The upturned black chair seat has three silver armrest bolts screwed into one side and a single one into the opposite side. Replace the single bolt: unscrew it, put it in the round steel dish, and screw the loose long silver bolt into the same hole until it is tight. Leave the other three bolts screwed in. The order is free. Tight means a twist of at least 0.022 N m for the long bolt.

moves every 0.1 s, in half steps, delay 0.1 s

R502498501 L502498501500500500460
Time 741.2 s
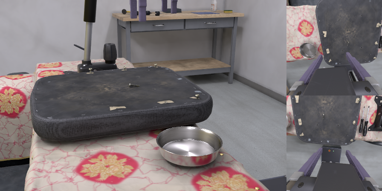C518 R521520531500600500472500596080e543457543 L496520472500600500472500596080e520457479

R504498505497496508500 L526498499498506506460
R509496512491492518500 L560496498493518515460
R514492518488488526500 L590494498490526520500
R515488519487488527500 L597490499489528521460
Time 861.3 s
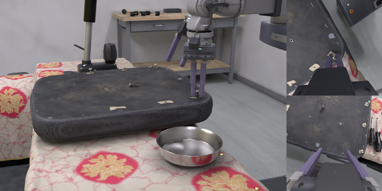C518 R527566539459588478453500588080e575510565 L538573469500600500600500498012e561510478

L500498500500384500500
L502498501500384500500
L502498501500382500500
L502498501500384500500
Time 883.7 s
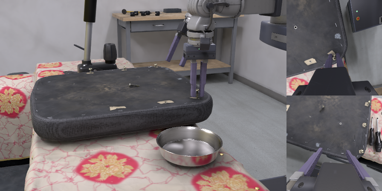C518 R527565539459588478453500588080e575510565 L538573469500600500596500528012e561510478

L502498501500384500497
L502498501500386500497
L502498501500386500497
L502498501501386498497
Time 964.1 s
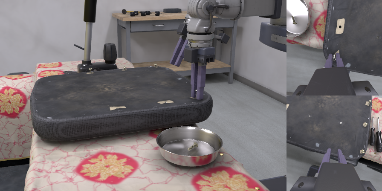C518 R527567539458588478453500588022e575511565 L538574469500600500464500593012e561511478

L500498500498618499500
L499498502500618500500
L500498503500616500500
L500498503499616502500
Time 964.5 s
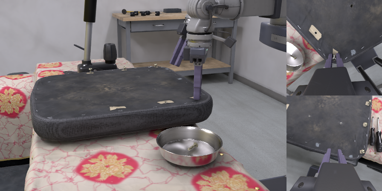C518 R527567539458588478453500588022e575511565 L538574469500600500546500589012e561511479

L499498502499616502500
L500498500500616500500
L502498501500616500500
L500498503500616500500
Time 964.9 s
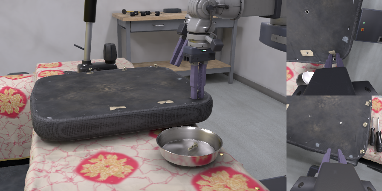C518 R527567539458588478453500588022e575511565 L537574469500600500596500526012e561511479

L500498503500616500500
L502498501500616500500
L502498501500616500500
L500498500500610500500
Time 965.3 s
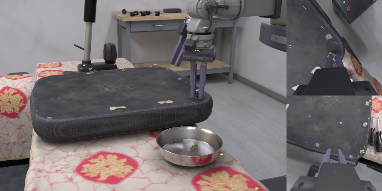C518 R527567539458588478453500588022e575511565 L538574469500600500584500446012e561511478

L499498502500570500500
hold
hold
hold
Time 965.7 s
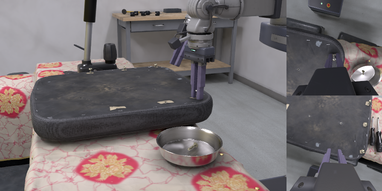C518 R527567539458588478453500588022e575511565 L537574469500600500555500417012e561511478

L502498501499498502506
L502498501499488502500
L502498501500450500500
L502498501500410500500
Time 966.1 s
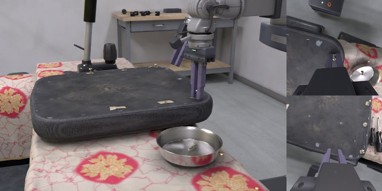C518 R527567539458588478453500588022e575511565 L538574469500600500567500426018e561511479

L500498500500388500500
L500498500500384500500
L500498500500382500500
L502498501500382500500
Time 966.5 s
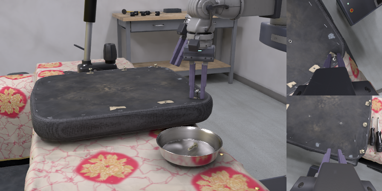C518 R527567539458588478453500588022e575511565 L537574469500600500600500497018e561511479

L502498501500384500500
L500498500502384501500
L500498500500384500500
L500498500500384500500
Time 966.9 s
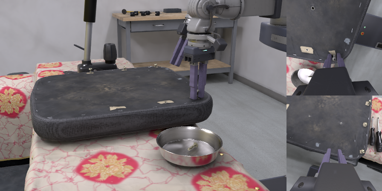C518 R527567539458588478453500588022e575511565 L538574469500600500569500572018e561511479

L499498502500382500500
L500498500500384500500
L502498501500384500500
L502498501502384501500
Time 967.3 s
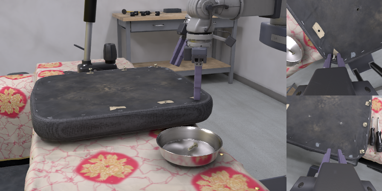C518 R527567539458588478453500588022e575511565 L537574469500600500493500600018e561511479

L500498500502384501500
L500498500500382500500
L500498500500384500500
L502498501500384500500
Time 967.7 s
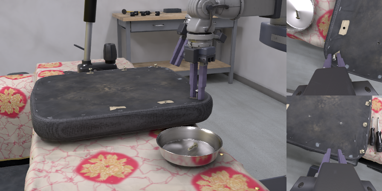C518 R527567539458588478453500588022e575511565 L537574469500600500421500562018e561511479

L502498501500384500500
L500498500500384500500
L500498500500384500500
L500498500502382501500
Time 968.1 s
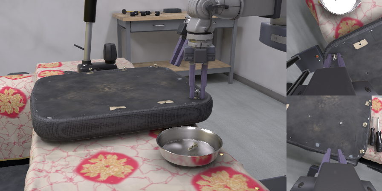C518 R527567539458588478453500588022e575511565 L537574469500600500402500483018e561511479

L502498501502384501500
L500498500500384500500
L500498500500384500500
L499498502500384500500
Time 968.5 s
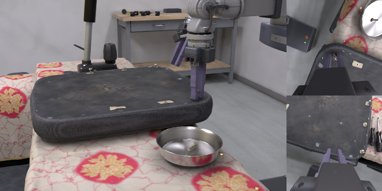C518 R527567539458588478453500588022e575511565 L537574469500600500446500416018e561511478

L502498501500384500500
L502498501500390500500
L500498500500428500500
hold
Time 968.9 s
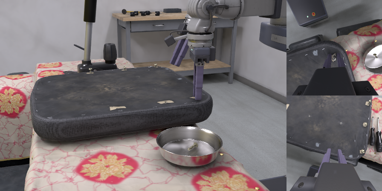C518 R527567539458588478453500588022e575511565 L538574469500600500514500401018e561511478

hold
L502498501
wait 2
L500498500500502500492
L500498500500512500500
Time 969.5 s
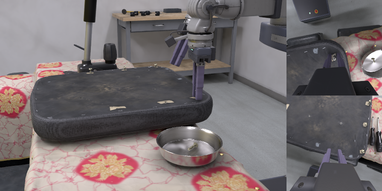C518 R527567539458588478453500588022e575511565 L538574469500600500516500401018e561511478

L500498500499550502500
L502498501499590502500
L502498501500612500500
L502498501498614499500
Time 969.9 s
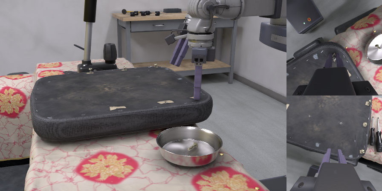C518 R527567539458588478453500588022e575511565 L537574469499600500463500407012e561511478

L502498501498616499497
L500498500500616500497
L500498500500616500500
L502498501500616500500
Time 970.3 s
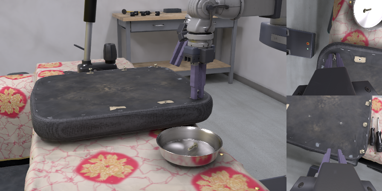C518 R527567539458588478453500588022e575511565 L537574469500600500406500465012e561511478

L502498501500616500500
L500498500500616500500
L500498500498616499500
L500498500498616499500
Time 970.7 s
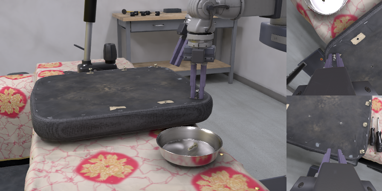C518 R527567539458588478453500588022e575511565 L538574469500600500411500546012e561511478

L500498503500616500500
L500498503500616500500
L500498500500618500500
L500498500500618500500
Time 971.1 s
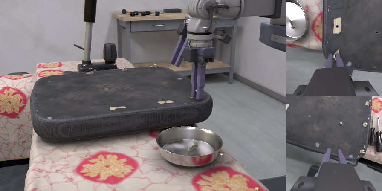C518 R527567539458588478453500588022e575511565 L538574469500600500474500597012e561511478

L500498500500616500500
L500498503500616500500
L500498503499616502500
L499498502499616502500
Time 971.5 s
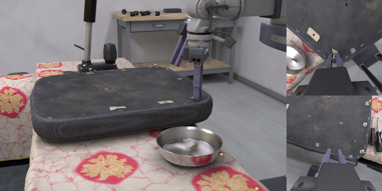C518 R527567539458588478453500588022e575511565 L538574469500600500554500584012e561511478

L500498500500616500500
L502498501498616499500
L502498501500616500500
L500498503500616500500
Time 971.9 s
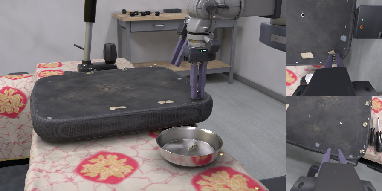C518 R527567539458588478453500588022e575511565 L538574469500600500598500517012e561511478

L499498502500618500500
L500498500499616502500
L502498501499616502500
L502498501500610500500
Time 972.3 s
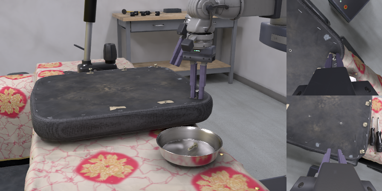C518 R527567539458588478453500588022e575511565 L537574469499600500579500438012e561511479

L500498503500570500500
hold
L502498501500504500500
hold
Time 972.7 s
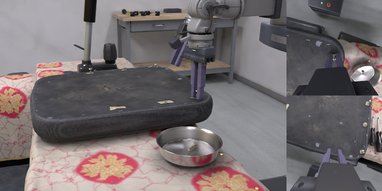C518 R527567539458588478453500588022e575511565 L538574469500600500556500417012e561511479

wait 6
L502498501500498500506
L502498501500488500500
L502498501500450500500
L502498501500410500500
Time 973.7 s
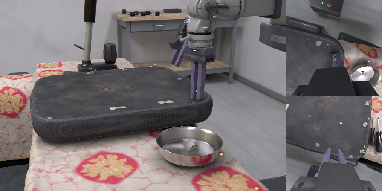C518 R527567539458588478453500588022e575511565 L538574469500600500562500421012e561511478

L502498501500388500500
L502498501500384500500
L500498500500384500500
L499498502500384500500
